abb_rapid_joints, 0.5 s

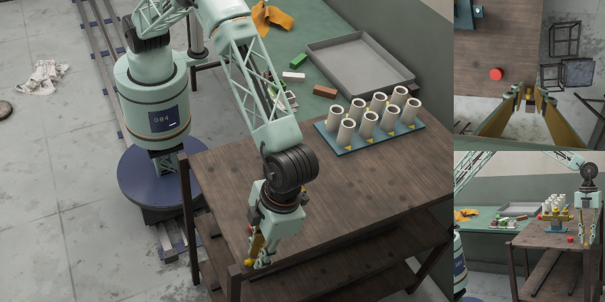R joints -5 46 78 -9 58 104, 936 25 35, -2 -14 -99, 100 -8 -1, 29. Torso joints 27. Base. Camera 1404 -266 1035, -62 26 -74, 39 92 0
MoveAbsJ [-4.5,46.0,77.8,-9.4,58.2,104.1], vmax, fine, tool0;
g_MoveTo 29.0;
Set_torso [26.6];
Set_base [0.0,0.0,0.0];

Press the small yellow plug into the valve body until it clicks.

MoveAbsJ [-4.5,46.2,78.5,-9.7,57.1,104.4], vmax, fine, tool0;
